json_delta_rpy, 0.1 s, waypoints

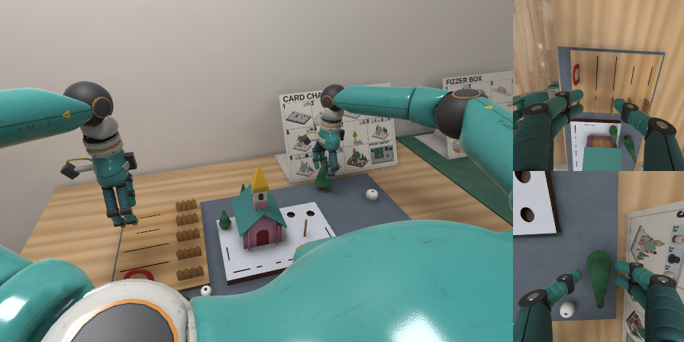R 599 -214 908, 0 0 -100, 100 0 0, 47, tips 0 -33 146, 12 31 147, -12 31 146. L 427 324 1022, 0 0 -100, 100 0 0, 43, tips 0 30 146, 12 -29 147, -12 -29 147. Base. Camera -70 156 1429, 80 -18 -58, -24 -97 -3

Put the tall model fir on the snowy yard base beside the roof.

{"right": {"position": {"x": 0.0, "y": 0.0, "z": -7.3}, "rotation": {"roll": 0.1, "pitch": -0.2, "yaw": -0.5}, "thumb": {"thumb_x": 0.0, "thumb_y": -0.4, "thumb_z": 0.3}, "index": {"index_x": 0.0, "index_y": -0.8, "index_z": 0.0}, "middle": {"middle_x": 0.0, "middle_y": 0.6, "middle_z": -0.1}}, "left": {"position": {"x": -0.1, "y": -0.3, "z": 1.1}, "thumb": {"thumb_x": 0.0, "thumb_y": 0.1, "thumb_z": -0.1}, "index": {"index_x": 0.0, "index_y": -0.1, "index_z": -0.1}, "middle": {"middle_x": 0.0, "middle_y": -0.1, "middle_z": -0.1}}, "base": {"forward": -0.7, "left": -0.2, "turn_left": 0.0}}
